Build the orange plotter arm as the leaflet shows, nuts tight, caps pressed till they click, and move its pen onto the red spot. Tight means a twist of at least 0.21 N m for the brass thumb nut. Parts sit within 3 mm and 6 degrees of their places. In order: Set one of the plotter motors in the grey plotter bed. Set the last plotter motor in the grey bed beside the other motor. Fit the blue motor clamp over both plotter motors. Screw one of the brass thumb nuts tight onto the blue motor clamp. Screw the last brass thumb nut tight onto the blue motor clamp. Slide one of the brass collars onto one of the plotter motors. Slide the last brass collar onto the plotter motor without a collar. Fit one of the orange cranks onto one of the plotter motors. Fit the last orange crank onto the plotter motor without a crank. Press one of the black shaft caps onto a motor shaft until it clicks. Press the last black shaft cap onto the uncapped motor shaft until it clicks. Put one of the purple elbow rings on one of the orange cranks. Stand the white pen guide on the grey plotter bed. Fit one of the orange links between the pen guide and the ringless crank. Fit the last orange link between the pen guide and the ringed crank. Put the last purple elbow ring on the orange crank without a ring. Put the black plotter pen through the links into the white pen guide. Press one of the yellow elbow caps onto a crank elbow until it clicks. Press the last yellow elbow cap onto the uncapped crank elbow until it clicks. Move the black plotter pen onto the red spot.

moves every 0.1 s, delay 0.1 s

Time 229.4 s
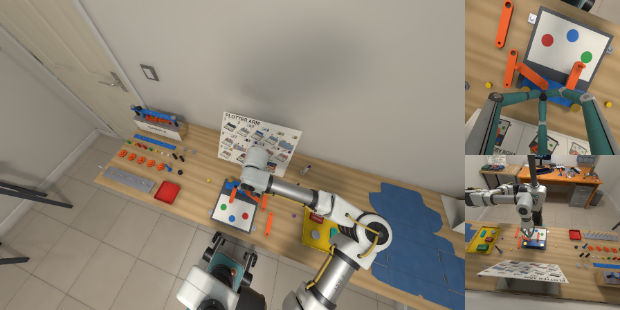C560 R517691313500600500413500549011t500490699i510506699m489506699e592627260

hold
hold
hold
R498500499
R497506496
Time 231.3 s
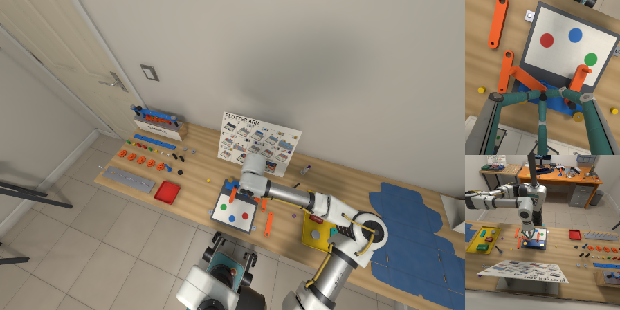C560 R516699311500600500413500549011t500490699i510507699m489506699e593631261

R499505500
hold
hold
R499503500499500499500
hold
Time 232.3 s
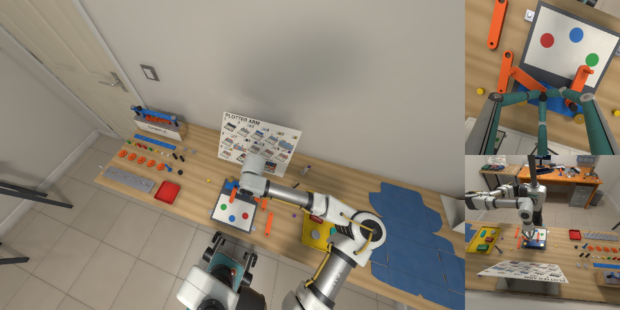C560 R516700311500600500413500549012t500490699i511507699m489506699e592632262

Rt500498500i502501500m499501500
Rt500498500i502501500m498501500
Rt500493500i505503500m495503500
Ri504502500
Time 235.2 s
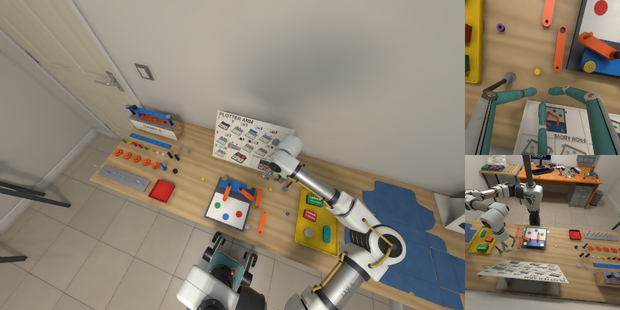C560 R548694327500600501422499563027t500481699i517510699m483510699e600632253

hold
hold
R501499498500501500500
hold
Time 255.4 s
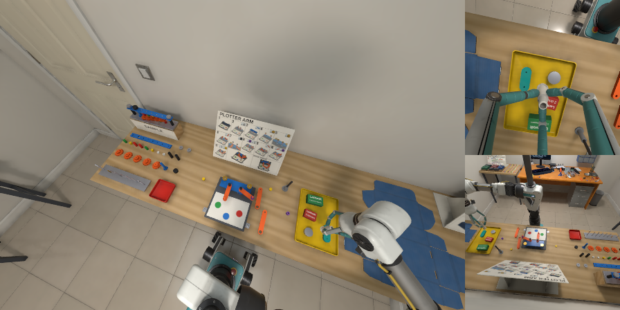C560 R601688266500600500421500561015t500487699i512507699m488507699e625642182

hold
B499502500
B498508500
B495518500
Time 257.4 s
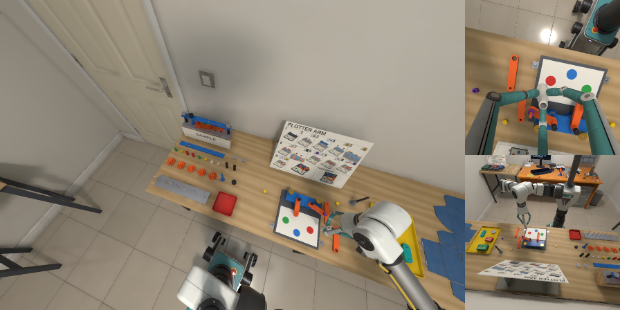C560 R602687265500600499421501561015t500487699i513507699m489507699e627642180

B496514500
hold
hold
R498506498 B500500500
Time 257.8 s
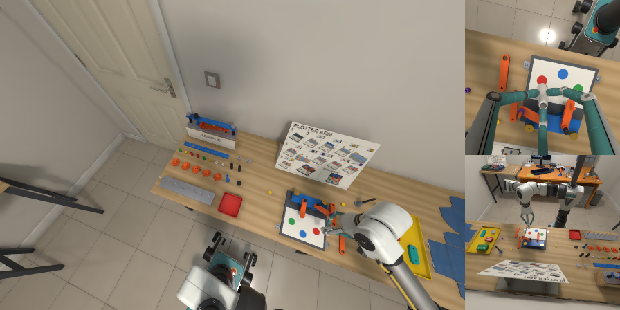C560 R603687265500600499421500561015t500487699i513507699m489507699e627642180

R494513498
R491523499i485492494m515490494
R492529499500501499500
R495530499501501500500
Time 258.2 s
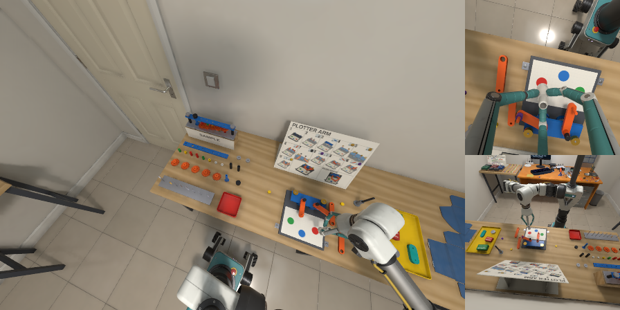C560 R600693265500600499421500561015t500487699i512507699m488507699e625643181

R496525499501501500500
R497516499
hold
hold
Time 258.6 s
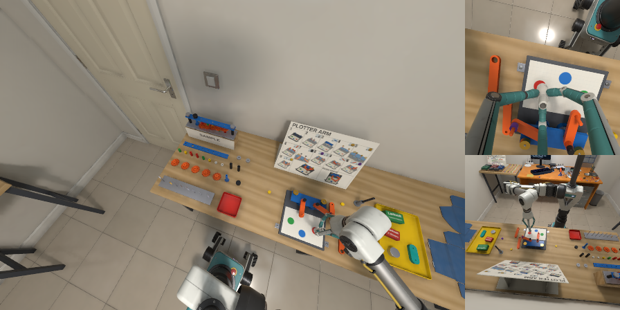C560 R599701265500600500422500562015t500487699i512507699m488507699e625646179

hold
hold
R503505500501500500500
R506511501
R506515500
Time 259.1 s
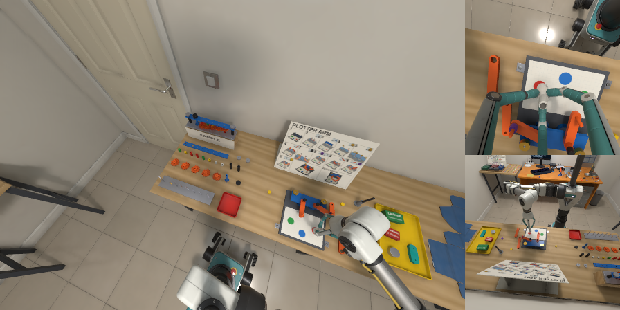C560 R599702265500600501422499562015t500487699i512507699m488507699e625647178

R503514500501500500500
hold
hold
R499500500
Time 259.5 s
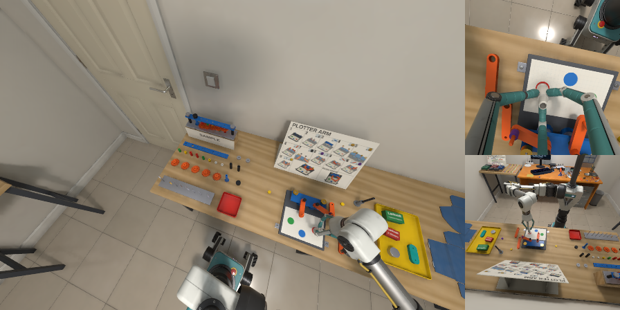C560 R601706265499600501422499562015t500487699i512507699m488507699e625649177

hold
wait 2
R499500500
R498502500i486490494m516491494
R498503500
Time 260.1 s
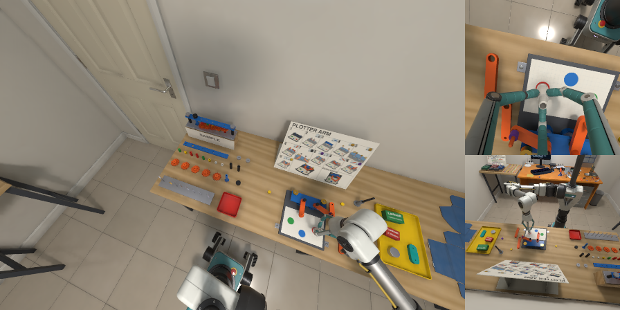C560 R601707266499600502422499562015t500487699i512507699m488507699e625649177

hold
R498501499
Rt500512497i483490493m517490493
Rt500514496i481489492m519489492
Rt500515495i479488491m522488490
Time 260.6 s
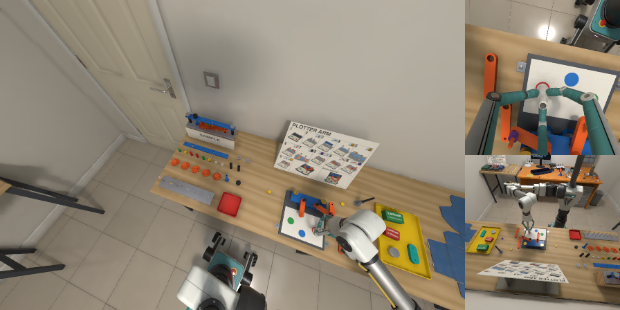C560 R601708266500600502422499562015t500487699i512506699m489507699e625649177

R499499500
hold
Rm521487491
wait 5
Ri480489491m520488491
Rt500507498i490495496m510494496
Rt500499500i500500501m500500501
Ri501500500m499500500
Rt500498500i501501500m499501500
Rt500498500i502501499m499501499
Rt500497500i503501500m497502500
Rt500494500i505503500m494503500
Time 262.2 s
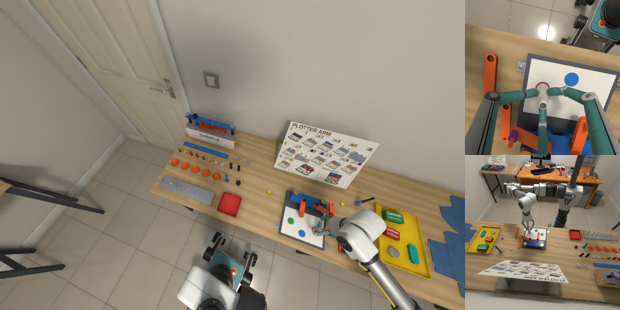C560 R601708266499600502422499562020t500484699i515508699m487508699e625649177

hold
Ri502502500
hold
hold
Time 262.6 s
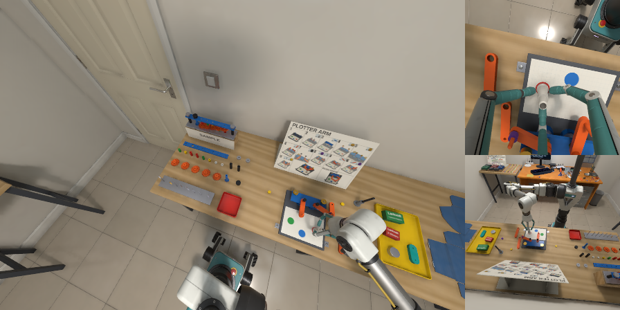C560 R601708266500600502422499562032t500478699i519511699m481511699e625649177

R501487498500499500500t500496500i503502500m497502500
R505476497500498500500t500491500i508505500m492504500
R517463493500494500500t500486500i512507500m488507500
R529460489500490500500t500488500i511506500m490506500
R546477483499486500500
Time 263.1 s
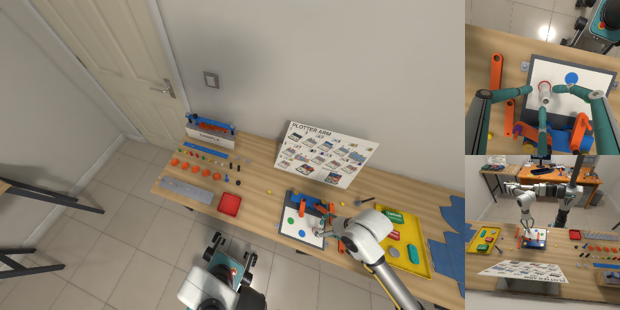C560 R603702265499600502420498560049t500469699i527515699m473515700e625648177

R558500479499484499500t500498500
R557523479499483499500
R549534482499484499500m499500500
R534535486499486499500
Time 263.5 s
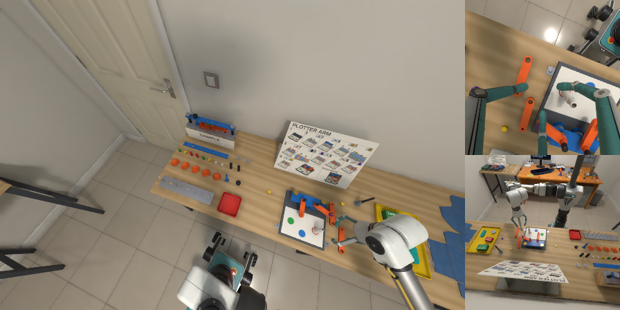C560 R619699259499600501411498546063t500462699i533519699m468519699e623650170

R522530491499490499500
R512519495500494498500
R505509498
hold
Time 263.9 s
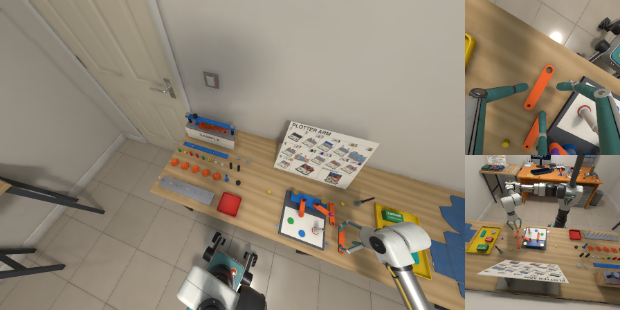C560 R629710256499600500406499535063t500462699i533519699m467519699e622652166

hold
R498499500500500500500
hold
R498503500
R499512501
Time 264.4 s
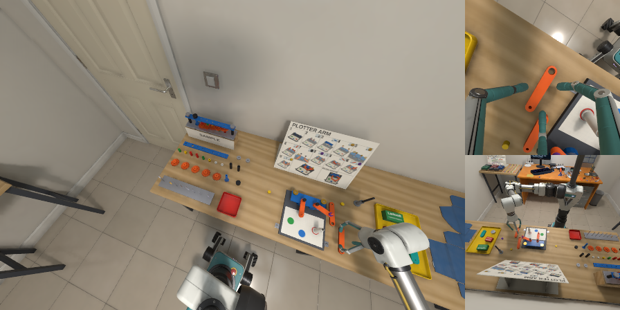C560 R629711256500600500406500534063t500462699i533519699m467519699e622652165

R499520501500499500500
R499523500
R499518500
R499510499
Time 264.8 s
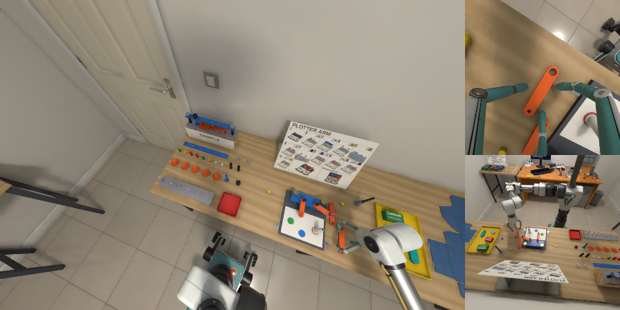C560 R629717256499600500406500533063t500462699i533519699m467519699e622654165

hold
hold
hold
Rt500511500i490495500m510495500
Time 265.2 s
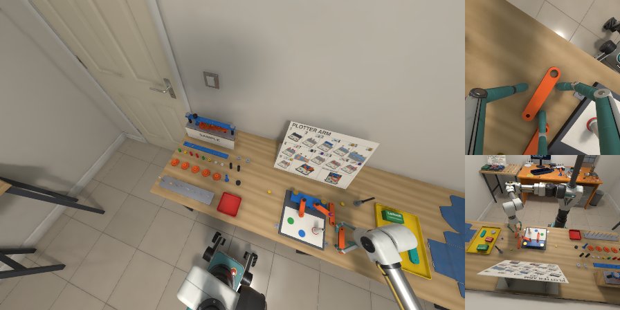C560 R629719256500600500406500533063t500462699i533519699m467519699e622654164

hold
Rt500512500
Rt500512499
Rt500512499
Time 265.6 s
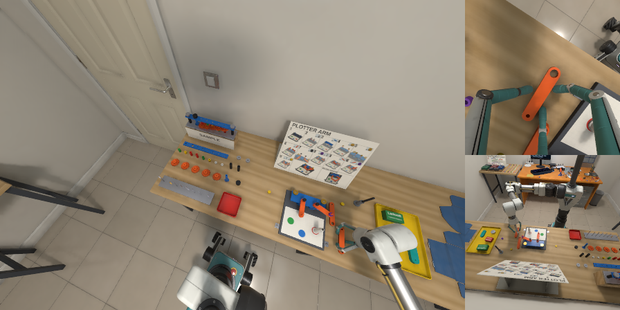C560 R629719256500600500405500533042t500474699i524514699m476514699e622654164

Rt500512499
Rt500512498i500498500m500498500
Rt500512497i500495500m500495500
Ri499492499m500492499
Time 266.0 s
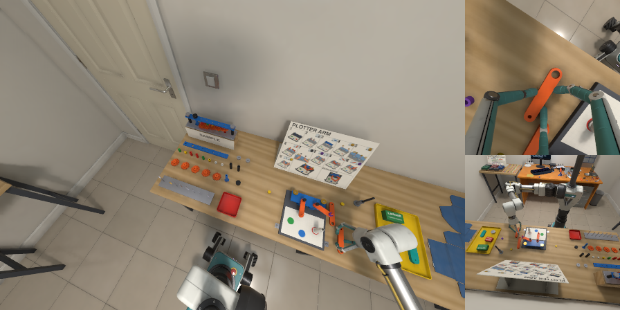C560 R630719256500600500406500533037t500484699i523517700m477517700e622654164

Ri499489499m500489499
Ri498486498m500486498
Ri498485498m501485498
hold
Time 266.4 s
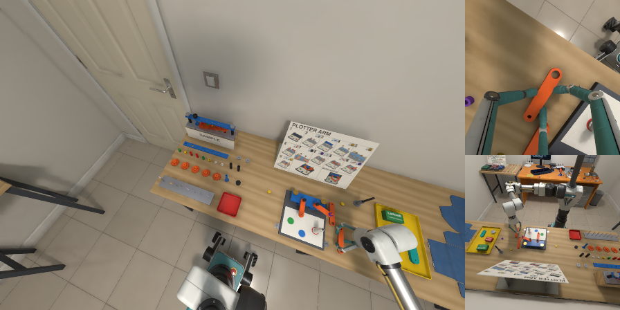C560 R630719256500600500406500533036t500483700i523515700m476514700e622654164

hold
R497487501500498500500
R495474501500493500500
R489456504500483500500
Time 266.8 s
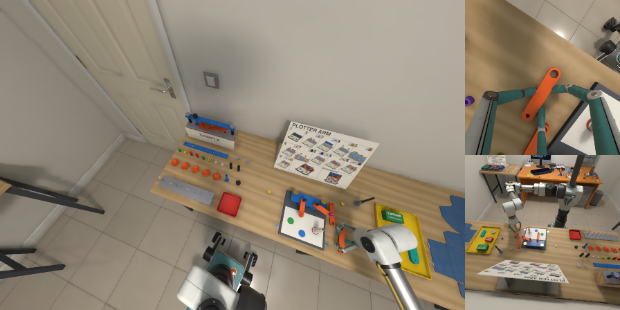C560 R629718256500600500405500532036t500480700i523512700m476511700e622654165

R480445505500472500500e504487512
R465441510500463500500
R450443514500457500500
R437452518500455499500
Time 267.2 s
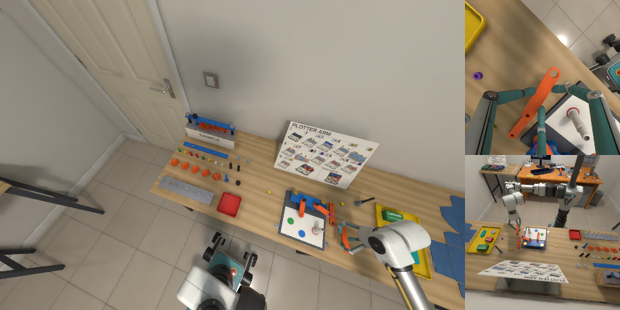C560 R624703258500600500400500507036t500480700i523512700m476511700e622650168

R429464521500454500500
R429477521499454500500
R435487519499455500500
R448495514500462500500
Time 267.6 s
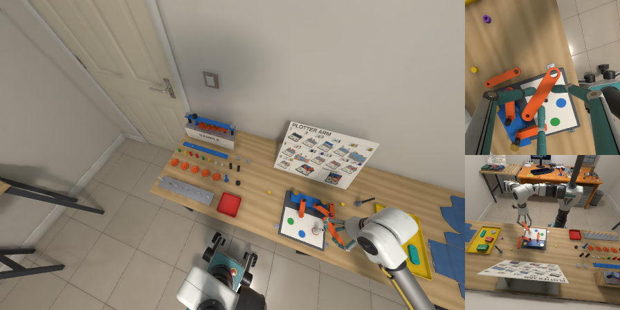C560 R603690264500600500409501458036t500480700i523512700m476511700e625644179

R461500510500471501500
R475502506500483501500
R487501503
hold
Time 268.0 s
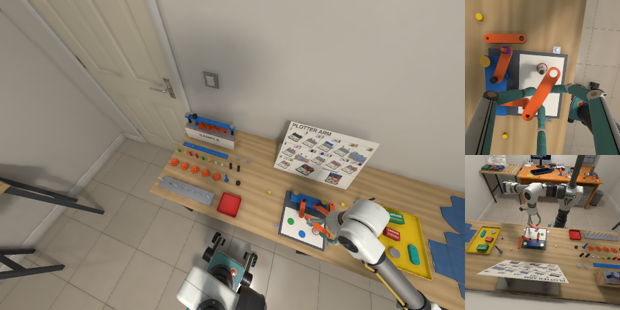C560 R589689268501600500431500428036t500480700i523512700m476511700e625642188

hold
hold
R502504506503498498500
R505509511504496497500e500503497
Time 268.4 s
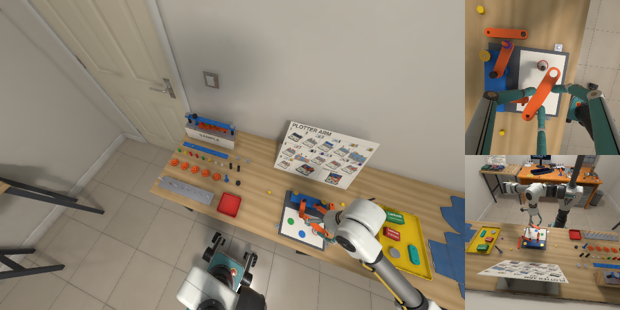C560 R588689268500600500432500426036t500480700i523512700m476511700e625642189

R505513512504496496500
R504513509503497497500
R501510504
hold
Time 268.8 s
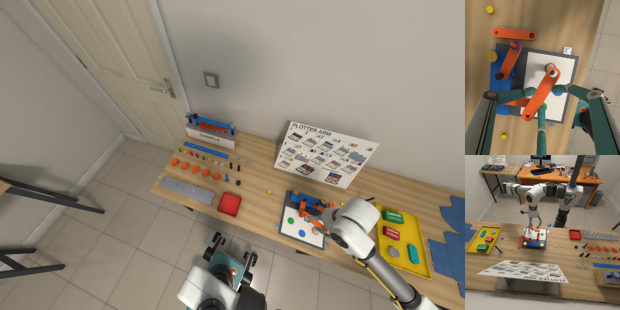C560 R591694272504600504436505424036t500480700i523512700m476511700e626644190

hold
hold
hold
R499499500
R499502500
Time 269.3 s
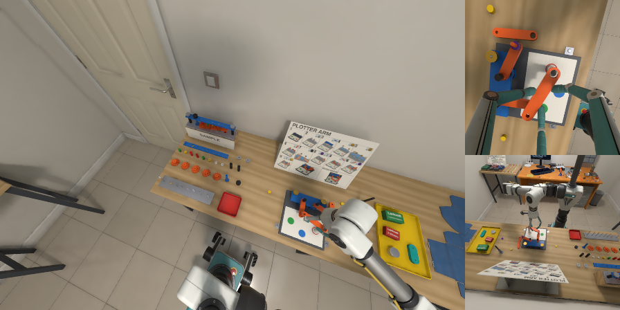C560 R591695273504600504436506424036t500480700i523512700m476511700e626645189

R499504500
R498506500
R498506500
R498506500
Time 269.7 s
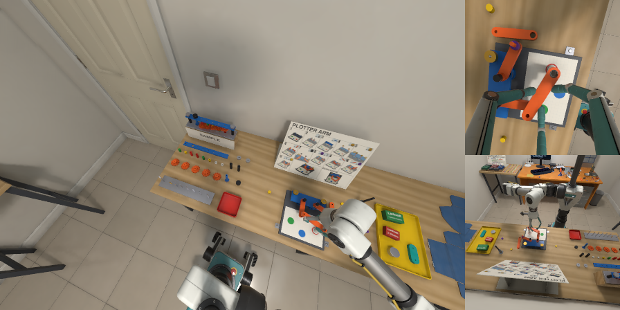C560 R591697273504600504436506424036t500480700i523512700m476511700e626645189

R499506500
R499506500
R499506500
R498506499
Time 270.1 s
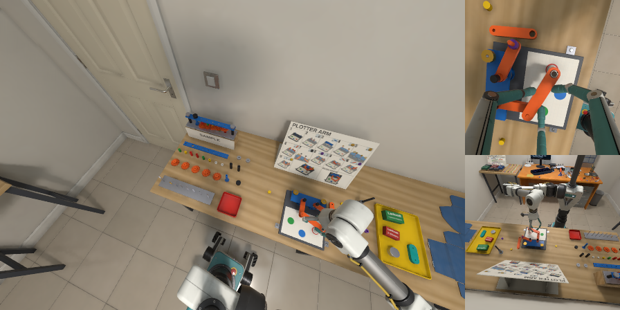C560 R591699273504600504436506424036t500480700i523512700m476511700e626646189

R498506499
R498506499
R499505500
R499503500
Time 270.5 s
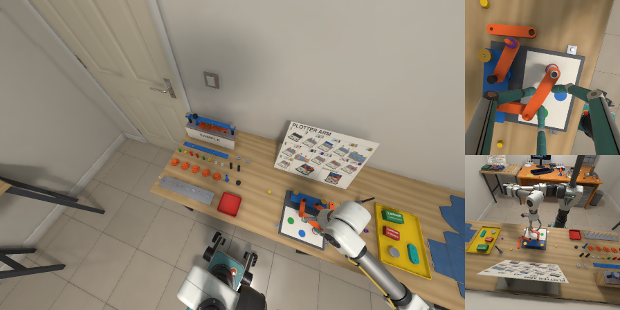C560 R591702273504600504436506424036t500480700i523512700m476511700e626647188

hold
hold
hold
Rt500507498i500501500m500501500
Rt500501500i500500501m500500501
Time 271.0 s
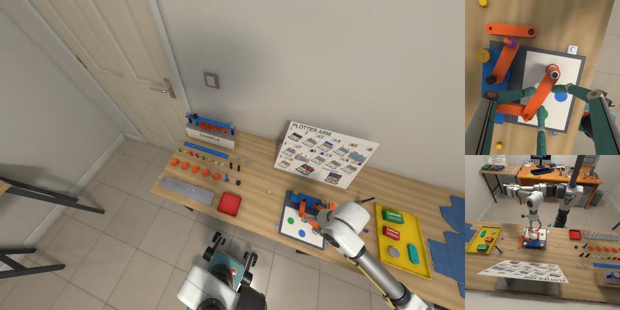C560 R591703273504600504436506424036t500480700i523512700m476511700e626648188

R498498499t500499500i501500500m499500500
Rt500498500i502499500m498499500
Rt500498499i503500499m497500499
R499498500t500498500i504501500m497501500
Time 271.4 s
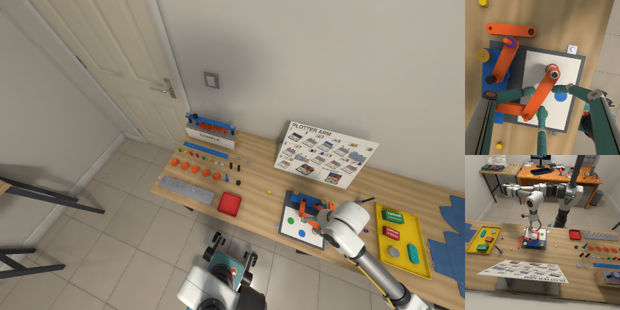C560 R591703273504600504436506424040t500477701i524513700m475512700e626647188

Rt500488500i507504500m493504500
Rt500489500i506504500m494505500
Rt500493499i503503500m497504500
R499497500i499500500m501501500
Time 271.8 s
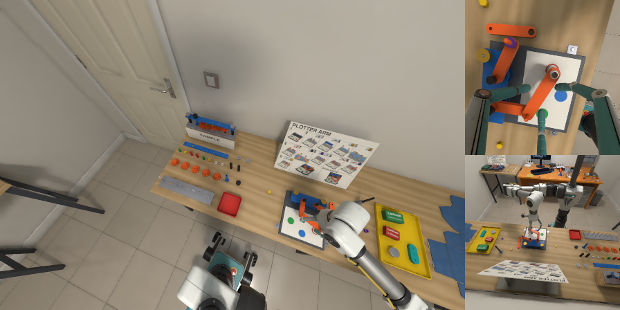C560 R591702273504600504436506424057t500466700i531517700m468517700e626647188

R502487500500501500500m503499500
R507475501500503500500
R524465505500511501500
R542461509500520502500m501500500
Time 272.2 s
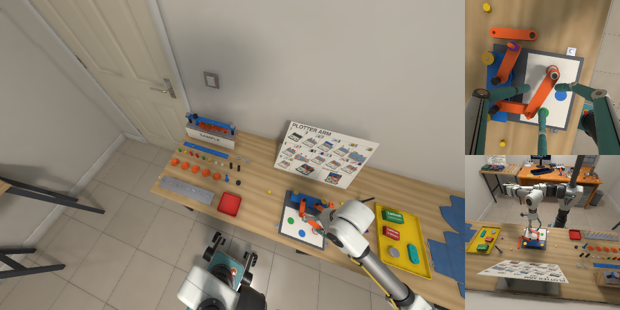C560 R592698273504600504434506425055t500466700i529517700m471516700e626647189

R561462512500532502500e499491500
R572470514500541503500e499492504
R572495514499546502500
R565524513499548502500
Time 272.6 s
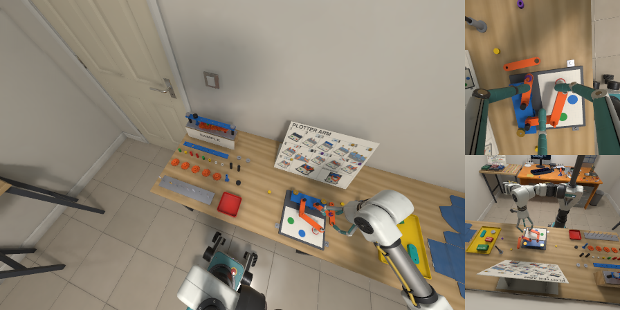C560 R615687278501600503409502458055t500466700i529516700m471516700e626643190

R548548509499549501500
R531558505499548501500
R516553502499541500500
R508542501499532500500
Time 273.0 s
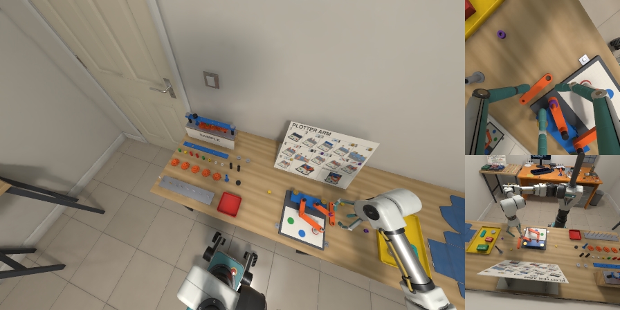C560 R628703280500600500400500510054t500466700i529516700m471516700e626649189

R503525501500519500500
R501512500500510500500
hold
hold
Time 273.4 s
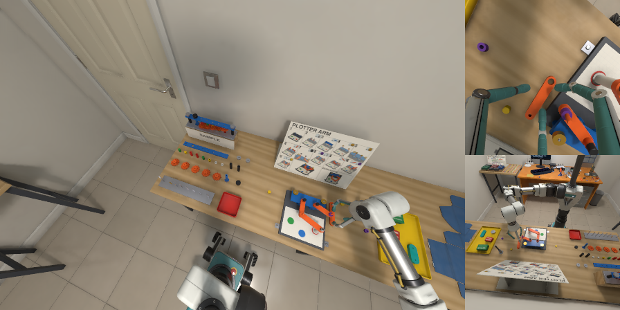C560 R629710281500600500404500526054t500466700i529516700m471516700e626651189

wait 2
R496503503i499500500m501500500
R493509507500499499500t500508499i490495498m510494498e500499505
R492515510t500502500i498499500m502499500e500501508
R492518510t500505499i494496499m506496499
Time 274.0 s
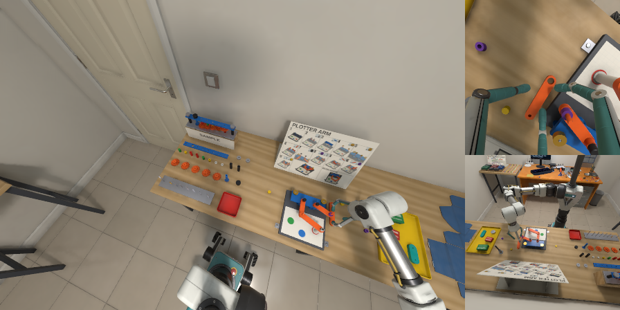C560 R628712281500600500404500527050t500468699i527515699m474515699e626651190

R494518507t500499501i502501501m497502501
R496516503
R498510501
hold
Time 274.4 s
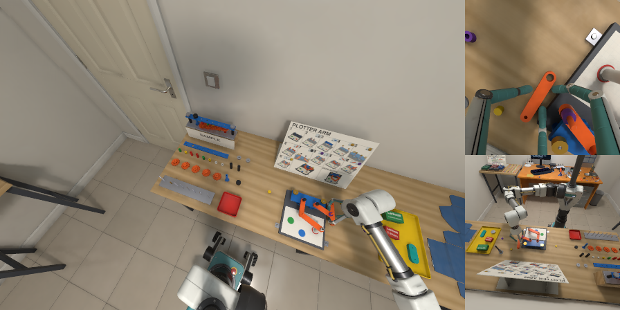C560 R627718284500600500403500526045t500471700i524514699m475514700e626652192

hold
hold
hold
Rt500510500i498499500m501500500
Rt500513499m504498500
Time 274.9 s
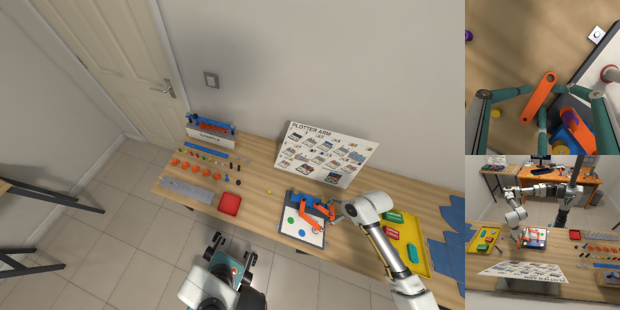C560 R627719285500600500404500526046t500470700i525514700m475514700e626653192

Rt500513498m506497500
Rt500514497m503498500
Rt500515496i499498500m503497499
Ri498496499
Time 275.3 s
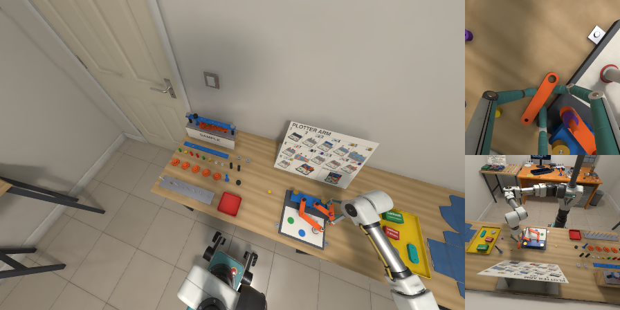C560 R627719285500600500404500526037t500482699i524515700m477514700e626653192

Ri498492499m502494498
Ri498489498m503492497
Ri498486498m503490497
Ri497484498m503489498
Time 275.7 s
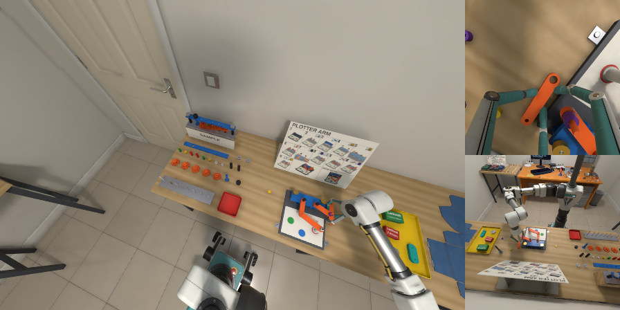C560 R627719285500600500404500526036t500484699i523516700m477515699e626653192

hold
hold
R499488499
R499476499
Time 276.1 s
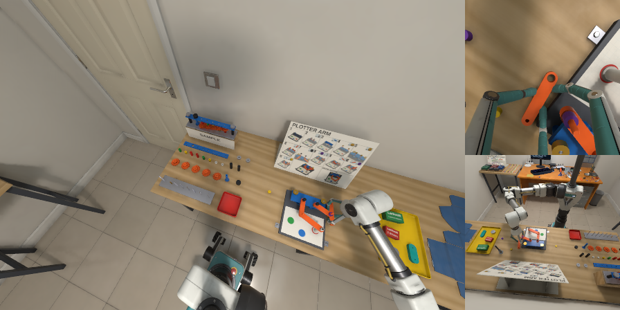C560 R627719285500600500404500526036t500481700i524512700m478514699e626653192

R499460500
R498449500
R495438499500502500500
R490431497500505500500e498477508
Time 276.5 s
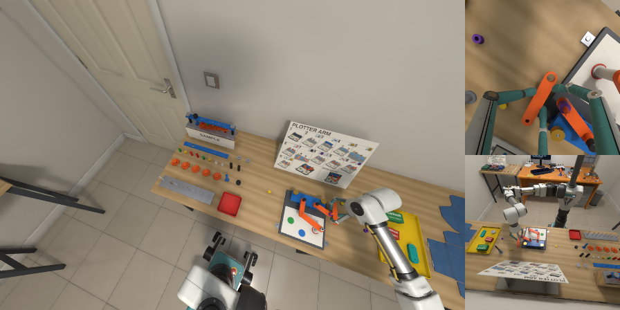C560 R627710285500600500404500526036t500481700i524512700m478514699e626650193

R476435493500513500500
R463447489500521500500
R455472487500530500500
R454493487499534500500
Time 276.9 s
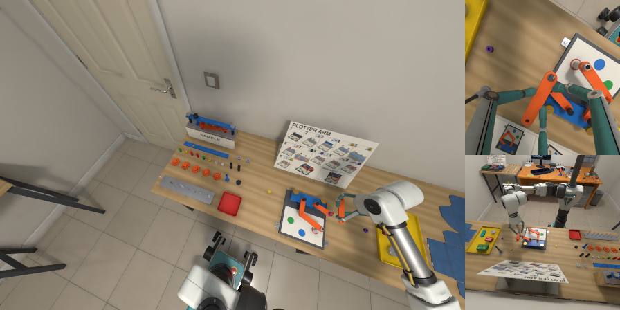C560 R621690283501600501407500537036t500481700i524512700m478514699e626644195

R461507488499531501500
R469511491500524501500
R481508494500515501500
hold
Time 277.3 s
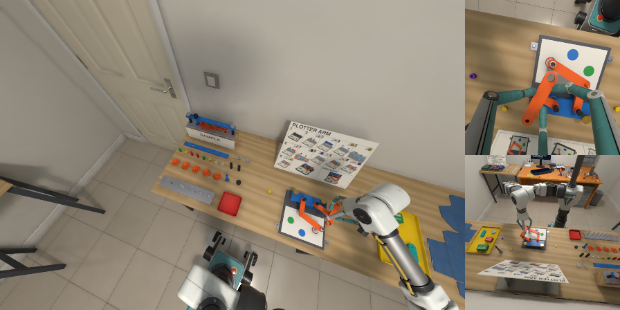C560 R609689279501600500425501566036t500481700i524512700m478514699e626643193

hold
hold
hold
R499501495498501501500e502508498
